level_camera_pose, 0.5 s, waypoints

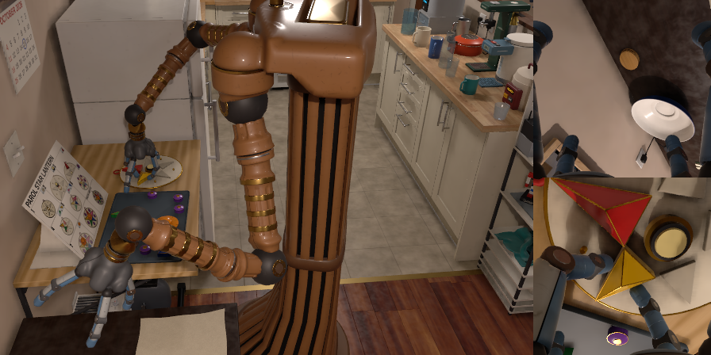R -520 1164 1803, -2 100 -1, 96 1 -27, 37, tips 0 -28 178, 139 0 161, 0 28 178, -139 0 161. L -446 946 883, -53 85 -4, 76 50 41, 195, tips 0 110 179, 110 0 179, 0 -110 179, -110 0 179. Base. Camera 1192, 0 55 84, 100 0 0
R370791701498600499596501473037t500500500i500500500m500500500r500500500 L389736471447585496576550541195t500500500i500500500m500500500r500500500 B500500500

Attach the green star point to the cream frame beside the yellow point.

R370788701498600499596501473055t500492501i506500497m500509501r494500497
